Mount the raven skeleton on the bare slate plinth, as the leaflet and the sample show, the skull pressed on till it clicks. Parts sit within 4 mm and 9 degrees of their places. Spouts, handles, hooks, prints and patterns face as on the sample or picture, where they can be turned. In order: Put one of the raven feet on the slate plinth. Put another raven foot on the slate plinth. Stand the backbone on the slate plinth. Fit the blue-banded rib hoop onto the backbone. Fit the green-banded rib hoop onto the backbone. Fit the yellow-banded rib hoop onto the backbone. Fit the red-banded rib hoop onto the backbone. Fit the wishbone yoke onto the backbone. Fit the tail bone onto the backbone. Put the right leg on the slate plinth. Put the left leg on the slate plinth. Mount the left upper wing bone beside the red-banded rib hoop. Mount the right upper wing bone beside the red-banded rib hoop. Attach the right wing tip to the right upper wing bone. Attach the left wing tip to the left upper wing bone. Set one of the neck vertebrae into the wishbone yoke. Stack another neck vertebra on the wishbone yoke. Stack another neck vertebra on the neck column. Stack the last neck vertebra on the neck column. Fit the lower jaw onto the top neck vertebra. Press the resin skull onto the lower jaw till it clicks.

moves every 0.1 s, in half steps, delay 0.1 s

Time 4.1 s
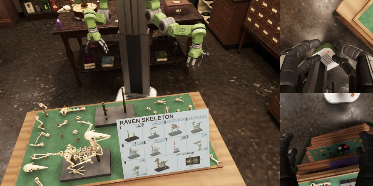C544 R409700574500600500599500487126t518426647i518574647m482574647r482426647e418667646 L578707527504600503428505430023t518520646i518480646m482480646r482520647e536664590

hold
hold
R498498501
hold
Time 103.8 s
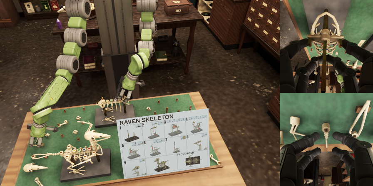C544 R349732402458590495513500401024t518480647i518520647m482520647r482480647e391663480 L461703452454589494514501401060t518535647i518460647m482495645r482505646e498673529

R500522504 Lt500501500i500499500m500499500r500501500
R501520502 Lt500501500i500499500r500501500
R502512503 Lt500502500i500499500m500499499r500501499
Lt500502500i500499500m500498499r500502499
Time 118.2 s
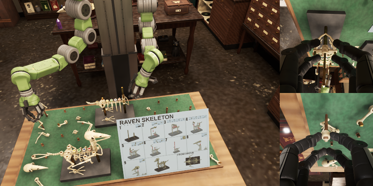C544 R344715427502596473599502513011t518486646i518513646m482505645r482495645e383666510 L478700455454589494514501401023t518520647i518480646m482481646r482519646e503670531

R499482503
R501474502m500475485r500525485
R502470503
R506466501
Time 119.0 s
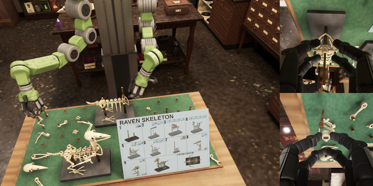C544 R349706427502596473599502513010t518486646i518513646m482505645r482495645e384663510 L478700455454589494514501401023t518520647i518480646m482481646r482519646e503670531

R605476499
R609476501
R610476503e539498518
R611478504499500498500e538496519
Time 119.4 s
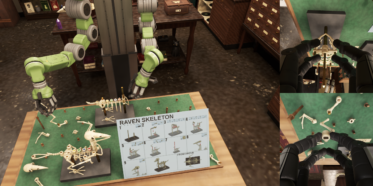C544 R370702427502596473599502513010t518486646i518513646m482505645r482495645e392664513 L479700455454589494514501401023t518520647i518480646m482481646r482519646e503670531

R610480507
R609484513499500498500
R608482515
R609486520499500498500
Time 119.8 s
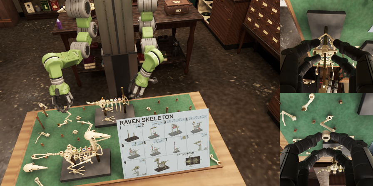C544 R392698428502596472599502513010t518486646i518513646m482505645r482495645e399664517 L478700455454589494514501401023t518520647i518480646m482481646r482519646e503670531

R609486524
R608488527498498497500
R608490530
R604494532
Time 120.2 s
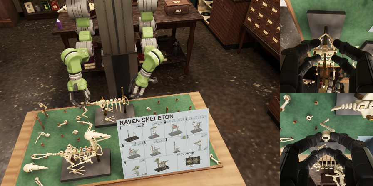C544 R414695433503595470599501513010t518486646i518513646m482505645r482495645e405666522 L479700455454589494514501401023t518520647i518480646m482481646r482519646e503670531

R599492531499500498500
R581496525e519500507
R561502519e515500505
R535514511e508506505
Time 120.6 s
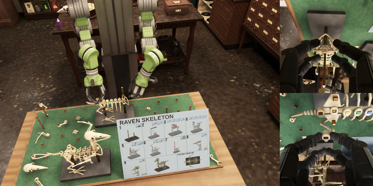C544 R433694438503595470599501513010t518486646i518513646m482505645r482495645e409666524 L479700455454589494514501401023t518520647i518480646m482481646r482519646e503670531

R513522506e501510506
R501518502499500498500
R499506503
hold
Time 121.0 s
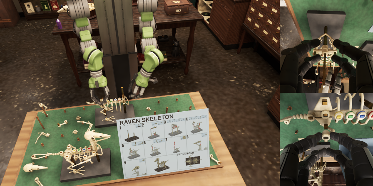C544 R436698439504595470599500513010t518486646i518513646m482505645r482495645e410668525 L479700455454589494514501401023t518520647i518480646m482481646r482519646e503670531

hold
hold
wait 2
R497498502
hold
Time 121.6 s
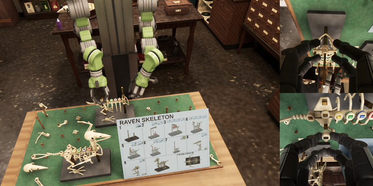C544 R436698439504595470599500513010t518486646i518513646m482505645r482495645e410668526 L479700455454589494514501401023t518520647i518480646m482481646r482519646e503670531

hold
hold
R501502502
R501506502503500501500
R501510502
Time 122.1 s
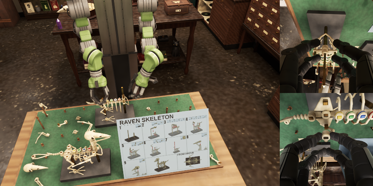C544 R436698439504595470599500513010t518486646i518513646m482505645r482495645e410668526 L479700455454589494514501401023t518520647i518480646m482481646r482519646e503670531

R500510500504500502500
R500512500506500501500
R503510501
R501510502
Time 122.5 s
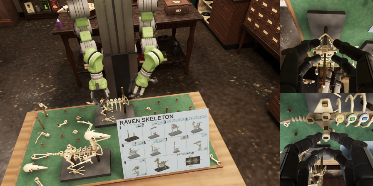C544 R436701439503596473599501513010t518486646i518513646m482505645r482495645e411668524 L479700455454589494514501401023t518520647i518480646m482481646r482519646e503670531

R499510503
R499512503
R499512503
R501510502
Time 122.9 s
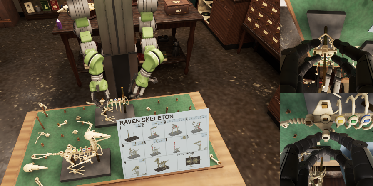C544 R436703439503596473599501513010t518486646i518513646m482505645r482495645e411669524 L479700455454589494514501401023t518520647i518480646m482481646r482519646e503670531

R499512503
R499514503
R499516503
R500516504
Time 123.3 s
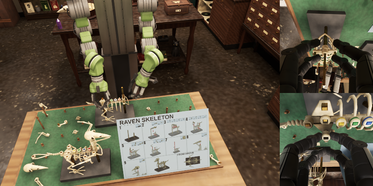C544 R436705439503596473599501513010t518486646i518513646m482505645r482495645e410670525 L479700455454589494514501401023t518520647i518480646m482481646r482519646e503670531

R500516504
R500514504
hold
hold
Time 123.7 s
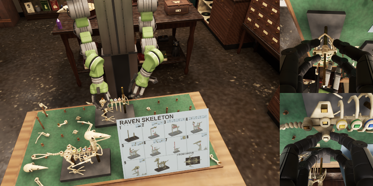C544 R436707439503596473599501513010t518486646i518513646m482505645r482495645e410671525 L479700455454589494514501401023t518520647i518480646m482481646r482519646e503670531

R499504503
R499500503t500515493i500478489m500480489r500520489
Rt500505498i500492497m500493497r500507497
Rt500499500i500501500m500501500r500499500
Rt500499500m500501500r500499500
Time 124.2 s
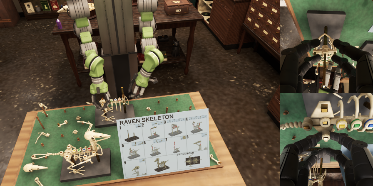C544 R436707439503596473599501513012t518486646i518513646m482506646r482494646e410671525 L479700455454589494514501401023t518520647i518480646m482481646r482519646e503670531

Rt500498500i500501500m500501500r500499500
Rt500498500i500502500m500502500r500498500
Rt500494500i500505500m500507500r500493500
Ri500506500m500511500r500489500
Rt500497500i500503500
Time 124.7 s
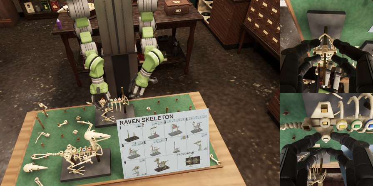C544 R436707439503596473599501513019t518482646i518517646m482509646r482491646e410671525 L479700455454589494514501401023t518520647i518480646m482481646r482519646e503670531

Rt500501500m500507501r500493501
R499496503
R501482502
R498468501
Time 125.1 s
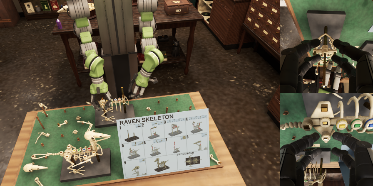C544 R436707439503596473599501513024t518480646i518520646m482519646r482481646e410671525 L479700455454589494514501401023t518520647i518480646m482481646r482519646e503670531

R483462499498498501500
R461466498
R431472495494496499500
R406478492493494497500
